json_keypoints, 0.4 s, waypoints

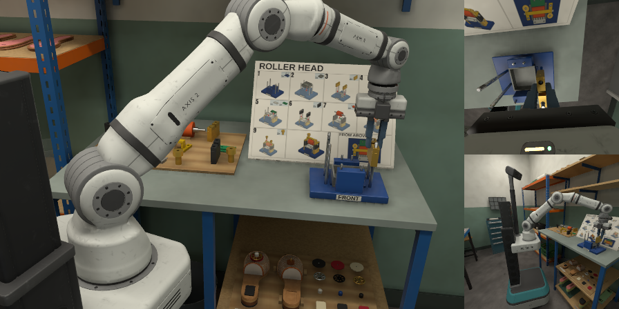R 607 -383 132, -1 1 -100, 28 -96 -1, 16. Base. Camera -446 -480 547, 83 38 -41, 42 -91 1
{"arm": {"points": [607.9, -383.3, 251.9, 602.1, -365.5, 132.1, 612.1, -399.9, 131.8]}, "base": [0.0, 0.0, 0.000]}

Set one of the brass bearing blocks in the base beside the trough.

{"arm": {"points": [607.5, -383.3, 206.2, 603.7, -373.0, 86.3, 609.4, -392.4, 86.2]}, "base": [0.1, 0.0, 0.000]}
